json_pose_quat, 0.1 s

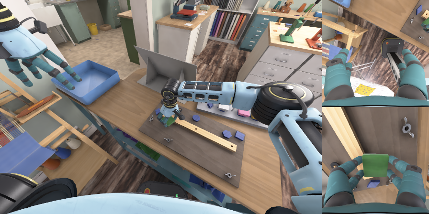R 457 4 55, 1 0 -100, -73 68 0, 51, tips 18 -33 131, 19 34 131, -19 34 131, -19 -34 131. L 363 361 363, 0 0 -100, 0 -100 0, 112, tips 19 66 131, 19 -66 131, -19 -66 131, -19 66 131. Base. Camera 129 11 574, 62 6 -78, 11 -99 0
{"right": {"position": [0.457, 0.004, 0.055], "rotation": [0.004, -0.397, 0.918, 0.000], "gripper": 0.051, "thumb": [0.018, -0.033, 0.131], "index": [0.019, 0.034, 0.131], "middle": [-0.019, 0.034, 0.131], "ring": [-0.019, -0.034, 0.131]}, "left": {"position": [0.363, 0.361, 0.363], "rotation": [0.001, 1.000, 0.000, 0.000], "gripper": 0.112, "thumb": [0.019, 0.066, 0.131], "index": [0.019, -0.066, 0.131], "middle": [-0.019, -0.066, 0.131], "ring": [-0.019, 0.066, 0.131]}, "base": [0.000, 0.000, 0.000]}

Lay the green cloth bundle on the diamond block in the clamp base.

{"right": {"position": [0.474, -0.077, 0.062], "rotation": [-0.002, -0.456, 0.890, -0.001], "gripper": 0.035, "thumb": [0.018, -0.025, 0.130], "index": [0.019, 0.021, 0.129], "middle": [-0.019, 0.020, 0.129], "ring": [-0.019, -0.020, 0.128]}, "left": {"position": [0.363, 0.360, 0.363], "rotation": [0.000, 1.000, 0.000, 0.001]}}
